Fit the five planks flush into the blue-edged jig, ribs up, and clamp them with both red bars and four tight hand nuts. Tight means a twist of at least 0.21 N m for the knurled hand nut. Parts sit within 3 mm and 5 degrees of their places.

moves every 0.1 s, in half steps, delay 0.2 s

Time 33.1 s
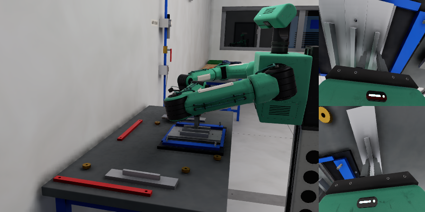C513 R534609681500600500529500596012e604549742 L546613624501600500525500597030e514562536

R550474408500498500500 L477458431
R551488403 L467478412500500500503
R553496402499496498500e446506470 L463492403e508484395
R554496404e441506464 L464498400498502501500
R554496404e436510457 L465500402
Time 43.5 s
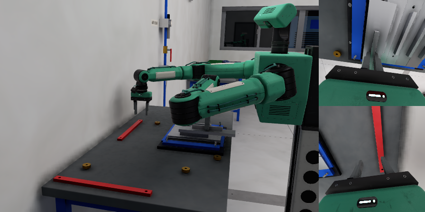C513 R471604658500600500403500524055e555547699 L552602582500600500526500597012e518556497

R494502492 L489496501
R487510482 L475500503
R477518469500502500500 L458504504501500502500
R467526458 L443506507502500504500
R461532450e467510416 L441514506
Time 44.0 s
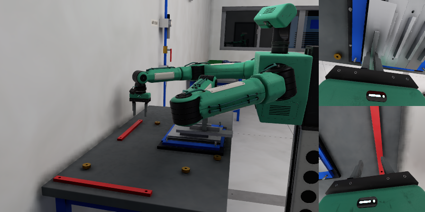C513 R468606655500600500403500524055e554547696 L548603583500600500526500597012e519556495

R460536448500500500495 L449522504502500504500
R468538460 L472524502
R482542475501502502497 L494522501
R493536490 L504516503
R502526499501500502487 L504510503
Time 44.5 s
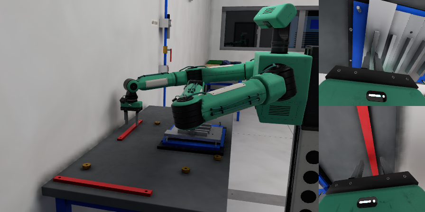C513 R458617643501600500403501525047e546551675 L535609584497600501526499597012e520558492

R505514502 L502504499
R504502500500500500466 L501500493
L501500493
R503496501 L503502496
L505502497
